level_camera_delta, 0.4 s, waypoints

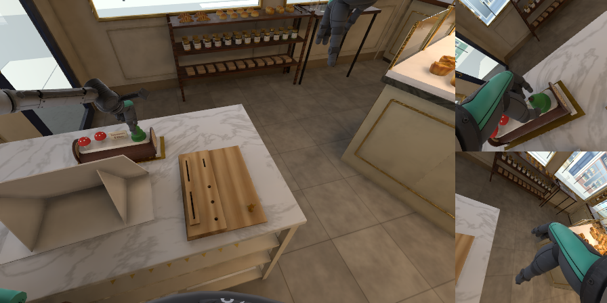R 222 186 485, 0 100 0, 12 0 99, 96, tips 15 -12 123, 21 106 124, 4 106 125, -13 107 122, -28 104 102. L -339 493 577, 1 100 -2, 24 -2 -97, 24, tips 15 -20 125, 15 -74 126, 7 -44 74, -10 -41 66, -21 -39 60. Base. Camera 626, 0 74 68, 100 0 0

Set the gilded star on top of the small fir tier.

R500500500 L530452480501500501486t500493499i500507499m500500500r500500499l500500499 B500500500
